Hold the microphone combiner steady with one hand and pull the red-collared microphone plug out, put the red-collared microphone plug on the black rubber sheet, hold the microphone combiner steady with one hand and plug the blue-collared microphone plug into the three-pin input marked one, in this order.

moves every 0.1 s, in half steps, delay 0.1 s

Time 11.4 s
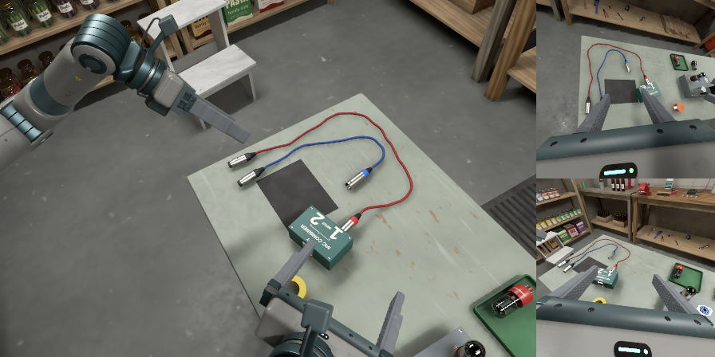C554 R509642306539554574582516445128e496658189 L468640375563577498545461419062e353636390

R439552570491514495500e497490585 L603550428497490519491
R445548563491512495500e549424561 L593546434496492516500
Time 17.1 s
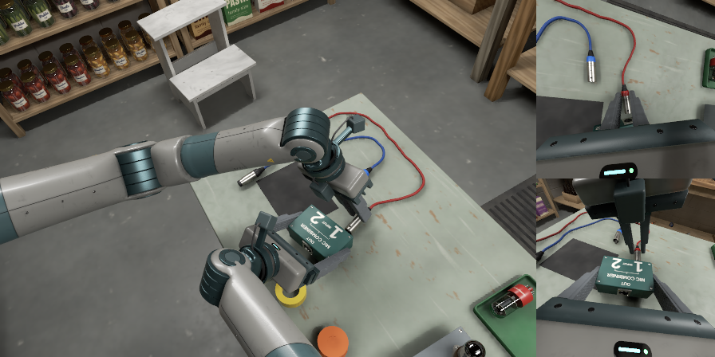C554 R502685344558560555569500428110e502625235 L521685354537593499567473430019e415647363

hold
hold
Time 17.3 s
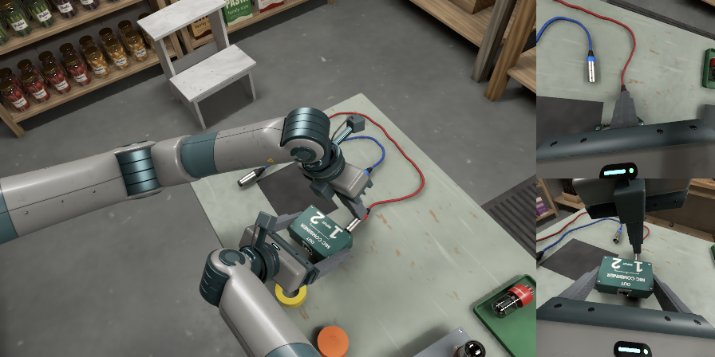C554 R502685344558560555569500428110e502625235 L521684354537593499566473430000e415647363

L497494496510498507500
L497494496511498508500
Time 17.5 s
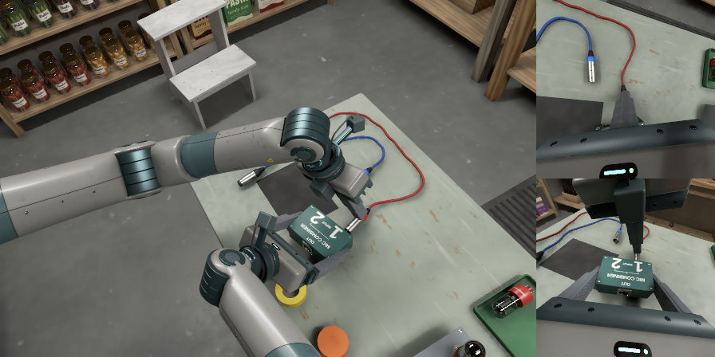C554 R502685344558560555569500428110e502625235 L521684354537593499567473430000e415647363

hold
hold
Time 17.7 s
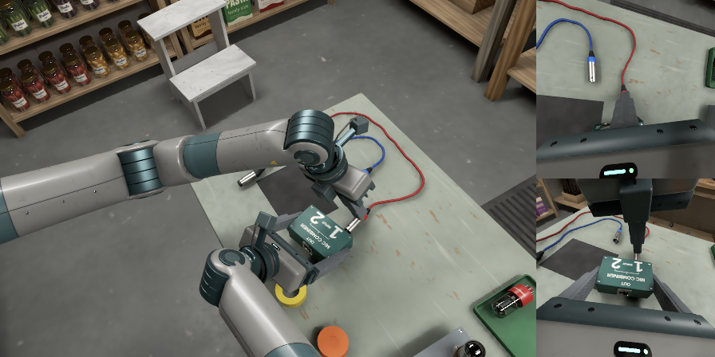C554 R502685344558560555569500428110e502625235 L521684354534594503568477430000e417646363

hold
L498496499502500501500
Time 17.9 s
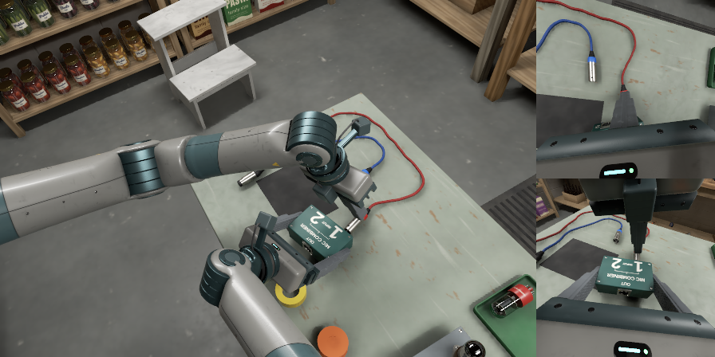C554 R502685344558560555569500428110e502625235 L521684354533594504568479430000e418645362

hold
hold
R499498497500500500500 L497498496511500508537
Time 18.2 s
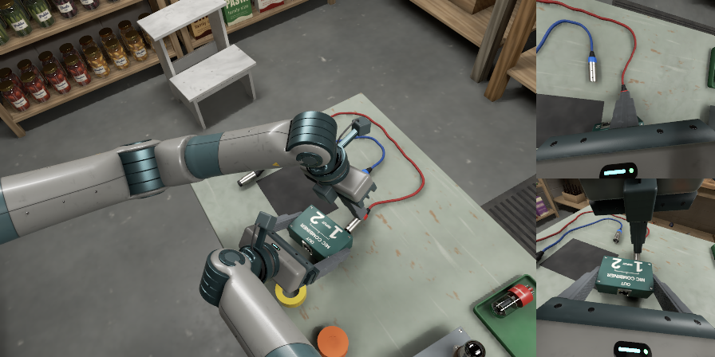C554 R502685344558560555569500428110e502625235 L521684354533594504568479430000e418645362

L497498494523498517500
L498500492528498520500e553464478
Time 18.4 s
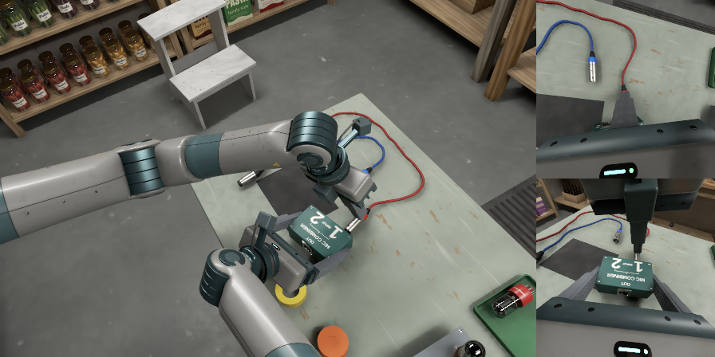C554 R502685344558560555569500428110e502625235 L521684354532594505568481430000e418645362

L498504492528498520500e548458483
L498514495519498515500
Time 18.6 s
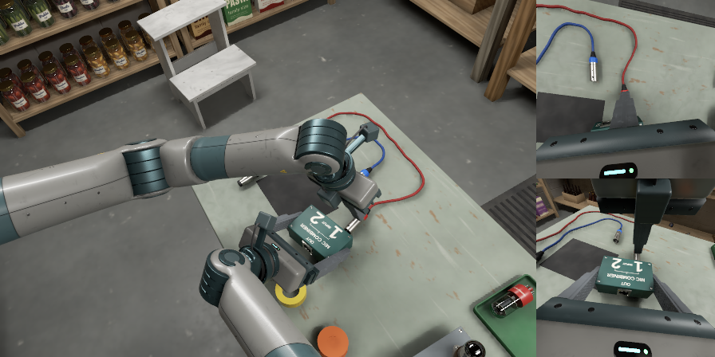C554 R502685344558560555569500428110e502625235 L521684353527596512569490429000e422642360

L496520498
L498522499
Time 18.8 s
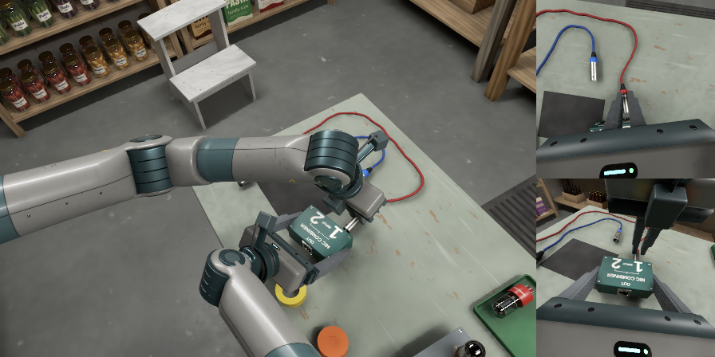C554 R502685344558560555569500428110e502625235 L521685353522596519570498429028e425639360

L498516499
L499510497
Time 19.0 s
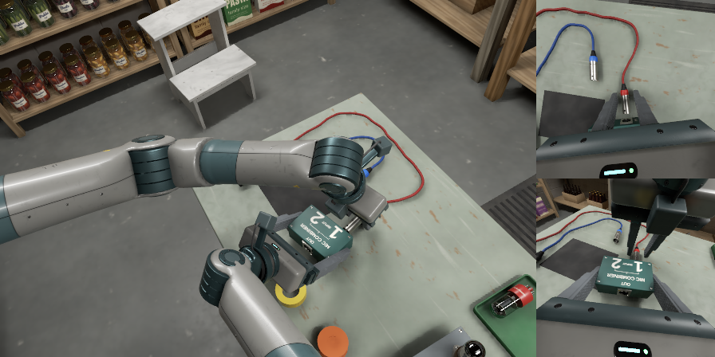C554 R502685344558560555569500428110e502625235 L521687353521596521570500429037e426639359

hold
hold
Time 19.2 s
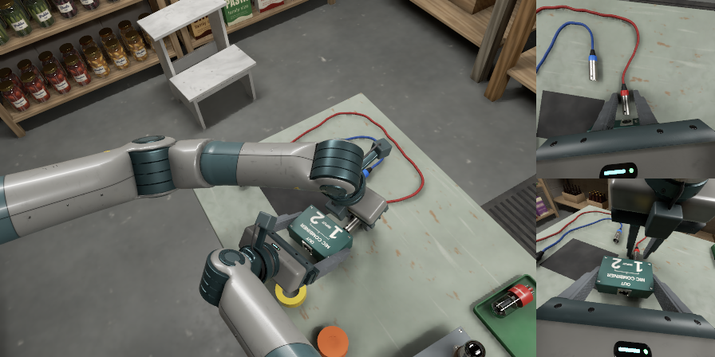C554 R502685344558560555569500428110e502625235 L521688353520596521570500429037e426640359

L499498497501500498463
hold
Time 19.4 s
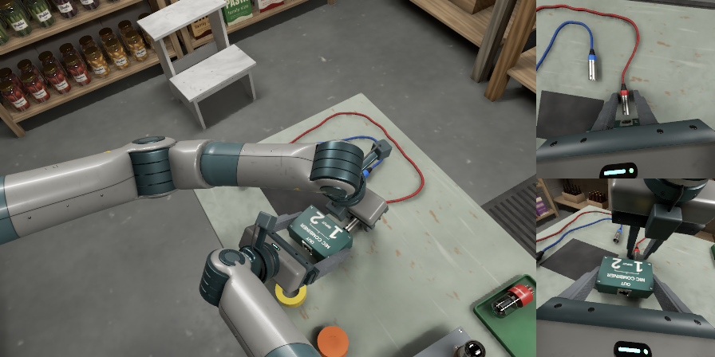C554 R502685344558560555569500428110e502625235 L521689353520596521570500429037e426640359

hold
hold
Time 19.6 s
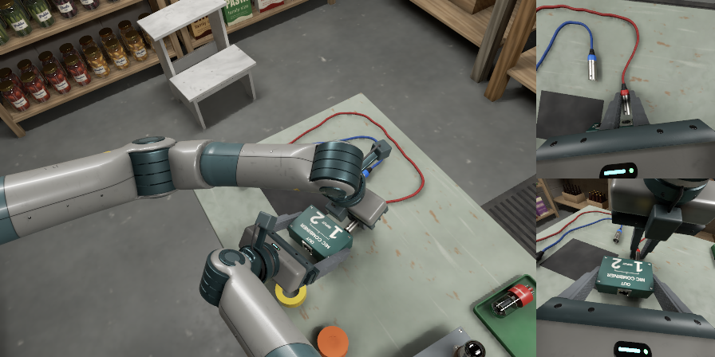C554 R502685344558560555569500428110e502625235 L521689353521596521570500429018e425640359

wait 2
L495478504500512500500
L490462510500526500500
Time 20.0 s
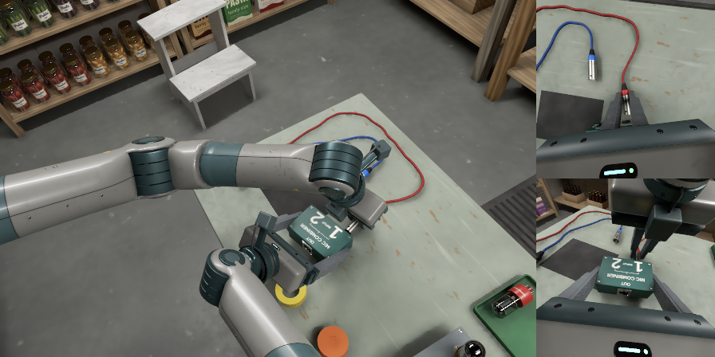C554 R502685344558560555569500428110e502625235 L521689353521596521570500429018e425640359

L478452520500538500500
L468458526500544500500
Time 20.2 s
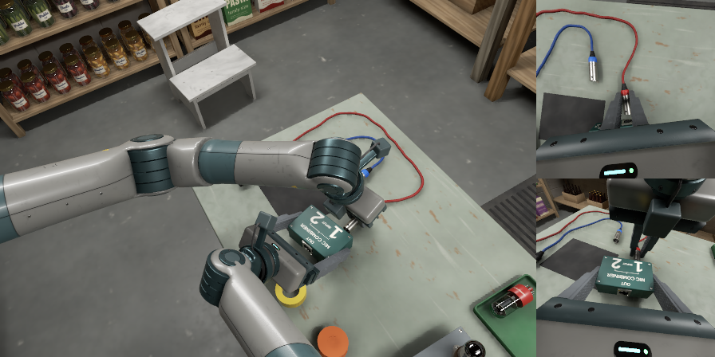C554 R502685344558560555569500428110e502625235 L520686354522595520567500425018e425639360

L459470530499548502500
L453478532499550502500
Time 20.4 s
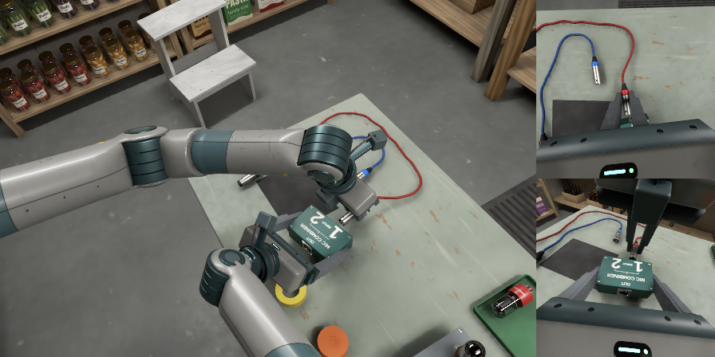C554 R502685344558560555569500428110e502625235 L518683355524595517557500418018e421637364

L451486532499550502500
L449492531500550500500
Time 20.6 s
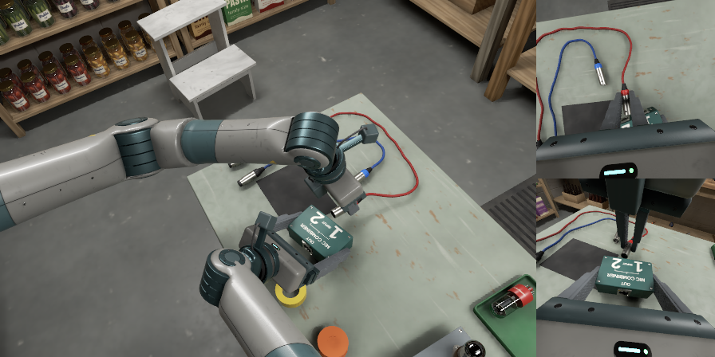C554 R502685344558560555569500428110e502625235 L515681358526596514546500411018e417636369

L447494530500548500500
L445496529500548500500
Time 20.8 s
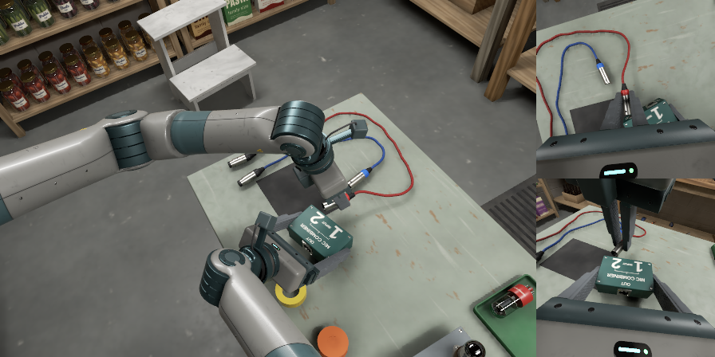C554 R502685344558560555569500428110e502625235 L511680361528596510533500406018e412635373

L445498529500550500500
L444500531499550502500
